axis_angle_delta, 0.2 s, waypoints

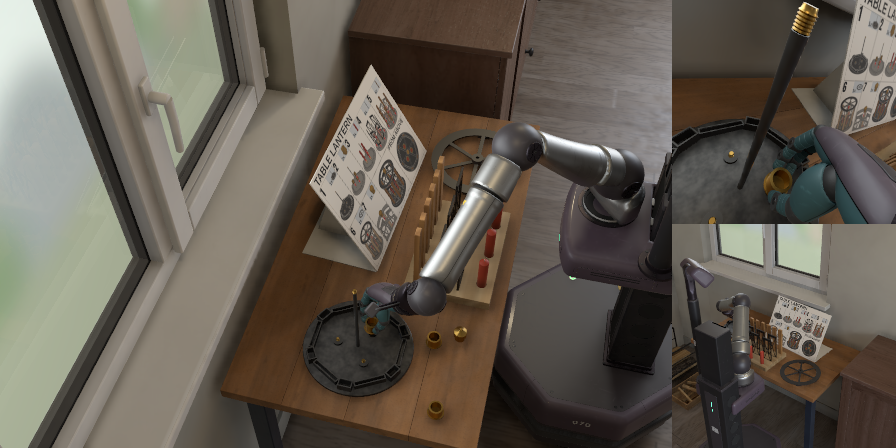R 527 423 52, 20 17 -97, 66 -75 0, 22, tips 15 26 124, 24 62 125, 6 64 125, -10 43 56, -22 42 51. Base. Camera 236 1417 1631, 22 -61 -77, -96 -27 -5

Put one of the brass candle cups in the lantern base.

position: -0.1 0.0 0.0; rotation: 0.00 0.00 -1.00 16.5; gripper: 0.7; thumb: 0.2 1.5 -0.4; index: -0.1 -0.7 -0.2; middle: 0.0 -0.6 -0.2; ring: 0.0 -0.1 0.1; little: 0.0 0.0 0.0
base: 0.0 0.0 0.0
